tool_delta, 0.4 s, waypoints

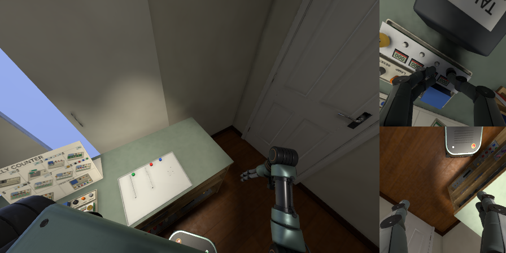R 343 653 249, -1 100 0, -97 -1 23, 126, tips 0 -75 146, 12 74 147, -12 74 147. L -689 822 106, -1 100 -1, -53 -1 -85, 21, tips 0 17 142, 12 -21 146, -12 -21 146. Base. Head 14 46. Camera 1665, 0 72 70, 100 0 0

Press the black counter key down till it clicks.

R499504499501500500500 L502495502504501500513t500514507i500501500m500500500 B500500500
